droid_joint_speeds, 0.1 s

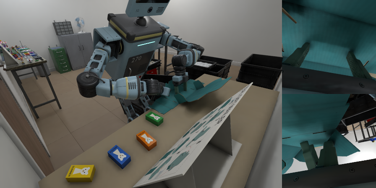R joints 91 53 -84 112 -60 46 -68, 406 -79 34, -18 82 -54, -98 -22 0, 0. L joints 100 16 -84 105 -118 95 -94, 464 14 16, 18 0 -98, -1 100 0, 88. Torso joints 376. Base. Camera 869 -717 478, -64 58 -50, 69 72 -5

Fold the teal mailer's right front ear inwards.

[0.62, 0.36, -0.12, 0.25, -0.56, 0.15, 1.10, 1.00, 0.00, 0.01, 0.00, -0.01, 0.00, -0.01, -0.02, 0.20, 0.000, 0.000, 0.000, 0.00]
